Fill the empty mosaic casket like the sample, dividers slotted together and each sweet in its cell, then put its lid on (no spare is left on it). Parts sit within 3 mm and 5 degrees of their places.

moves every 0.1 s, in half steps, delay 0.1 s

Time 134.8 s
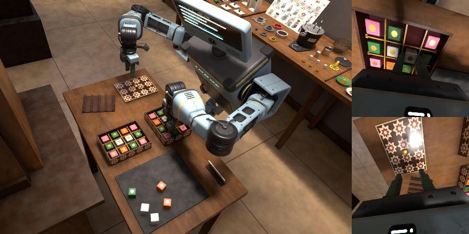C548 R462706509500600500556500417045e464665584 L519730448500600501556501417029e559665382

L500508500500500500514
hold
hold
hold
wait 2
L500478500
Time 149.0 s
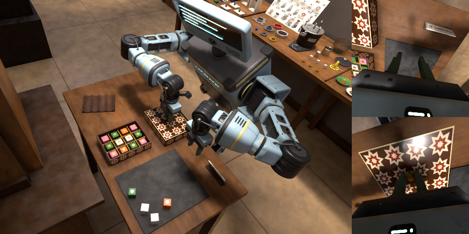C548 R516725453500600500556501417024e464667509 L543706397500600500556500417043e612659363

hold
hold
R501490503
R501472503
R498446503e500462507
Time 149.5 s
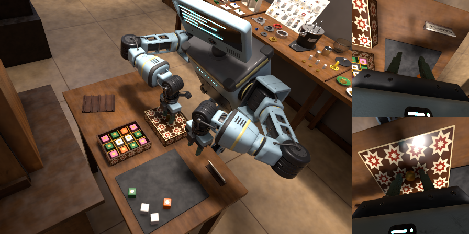C548 R515724453499600500556501417045e464666509 L543706397500600500556500417043e612659363

R495424511
R486420534
R474430559
R467444574
R467454574
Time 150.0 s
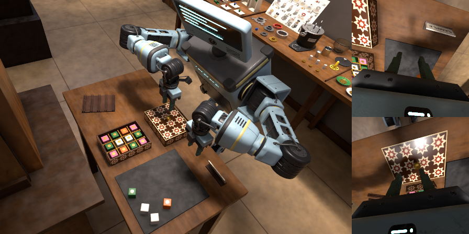C548 R510704464499600500556500417045e460656522 L543706397500600500556500417043e612659363

R476466560
R484478540
R490488520
R496496507
hold
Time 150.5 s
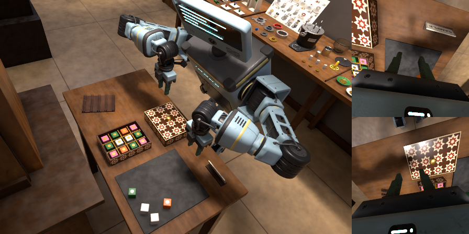C548 R506698474500600500556500417045e458654532 L543706397500600500556500417043e612659363

hold
R500500500
hold
hold
hold
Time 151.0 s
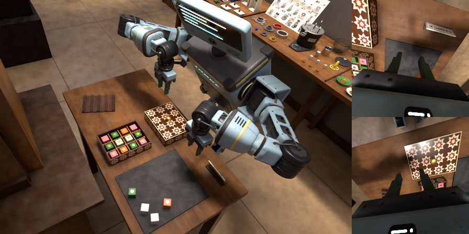C548 R506698474500600500556501417045e458654532 L543706397500600500556500417043e612659363

hold
hold
hold
hold
hold
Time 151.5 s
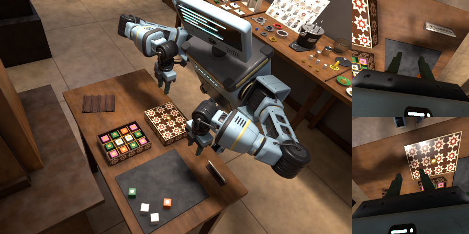C548 R506698474500600500556501417045e458654532 L543706397500600500556500417043e612659363

done
